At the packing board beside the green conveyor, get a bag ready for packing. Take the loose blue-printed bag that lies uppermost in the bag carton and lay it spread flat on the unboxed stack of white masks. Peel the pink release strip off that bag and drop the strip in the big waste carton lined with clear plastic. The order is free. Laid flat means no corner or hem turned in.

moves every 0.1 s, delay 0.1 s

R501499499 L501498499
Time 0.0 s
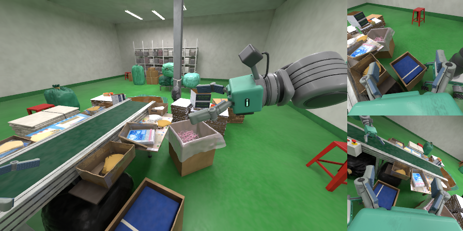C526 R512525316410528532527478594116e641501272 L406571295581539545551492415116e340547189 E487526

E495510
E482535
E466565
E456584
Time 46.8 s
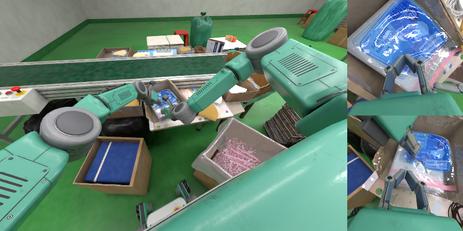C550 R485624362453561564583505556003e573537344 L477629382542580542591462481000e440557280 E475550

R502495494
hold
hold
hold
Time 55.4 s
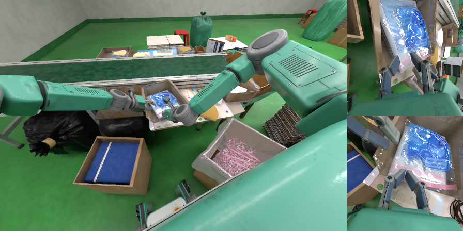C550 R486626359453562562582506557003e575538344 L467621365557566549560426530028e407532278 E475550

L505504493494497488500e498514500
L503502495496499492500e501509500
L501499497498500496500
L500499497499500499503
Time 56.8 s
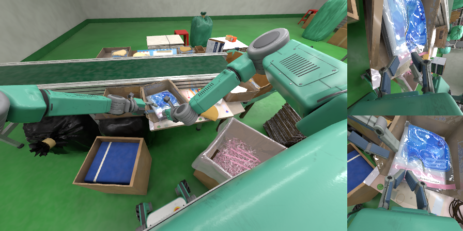C550 R487624359453563562582506557003e575537344 L471622364565559547548419535028e405539277 E475550

R499490499 L509499502503501495500e505515501
R500492499 L507498502503500497500
hold
L500499499501500499500
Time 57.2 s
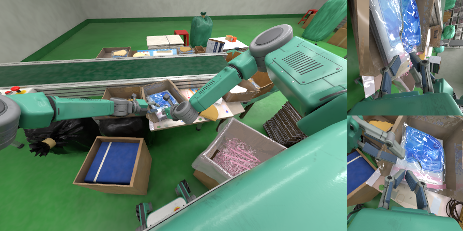C550 R486622359453562562582506557003e576535344 L474623365569553549544415531024e405543277 E475550

L500499498
hold
hold
hold
L503499500
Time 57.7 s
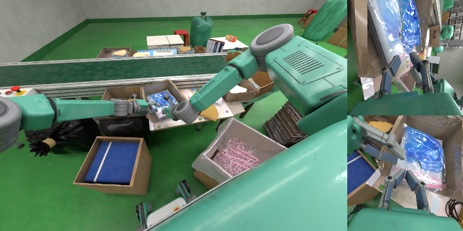C550 R486622359453562562582506557003e576535344 L474623365569553549543415530024e405544277 E475550

L506501502
L508503503
L508503504
L509503503
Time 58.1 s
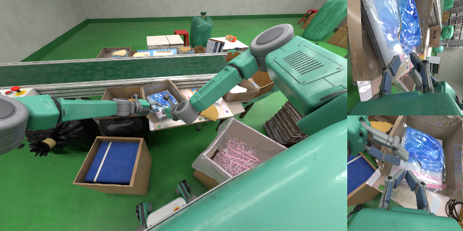C550 R486622359453562562582506557003e576535344 L477624367569553549543415530024e409546278 E475550

L507502501
L503500500
hold
hold
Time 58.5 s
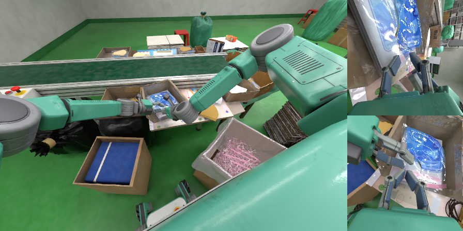C550 R486622359453562562582506557003e575535344 L479626368569553549543415530024e412547279 E475550

L500498498500500500476
hold
hold
hold
hold
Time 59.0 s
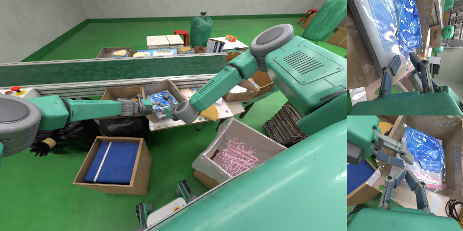C550 R486622359453562562582506557003e575535344 L479626368569553549543415531007e412547279 E475550

hold
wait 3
R500497498
R501496496
R502496495
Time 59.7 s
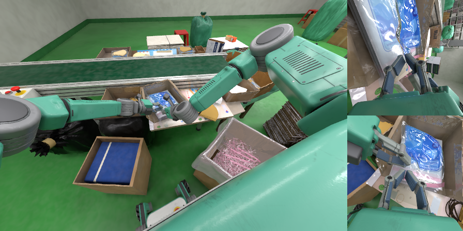C550 R486621359453562562582506557003e576535344 L479626368569553549543415531003e412547279 E475550

R502496495
R502496495
R502496494500500500500
R502496493
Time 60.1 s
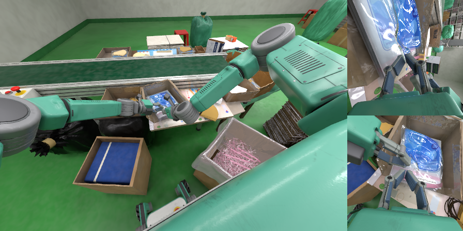C550 R487620358453562563582506557003e576535344 L480626367570553548543415530003e412547279 E475550

R502496493
hold
R501497494
hold
